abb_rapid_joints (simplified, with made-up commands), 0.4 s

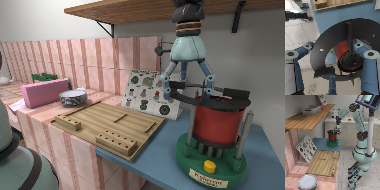R joints 41 14 111 7 45 -5, 345 -295 293, 7 -5 -100, 75 -65 9, 99, tips 0 -61 147, 48 28 147, -49 28 147. Torso joints 288. Base. Camera -50 -365 406, 83 45 -32, 48 -88 1
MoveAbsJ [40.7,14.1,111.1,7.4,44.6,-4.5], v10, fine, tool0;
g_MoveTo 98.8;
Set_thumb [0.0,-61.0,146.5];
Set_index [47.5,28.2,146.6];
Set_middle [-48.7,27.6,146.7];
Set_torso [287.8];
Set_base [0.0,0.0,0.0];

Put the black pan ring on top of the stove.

MoveAbsJ [42.7,15.1,110.1,7.4,44.0,-6.4], v50, fine, tool0;
g_MoveTo 84.0;
Set_thumb [0.0,-31.0,143.7];
Set_index [13.4,5.3,137.6];
Set_middle [-13.8,7.5,137.7];
Set_base [-0.1,0.2,0.0];
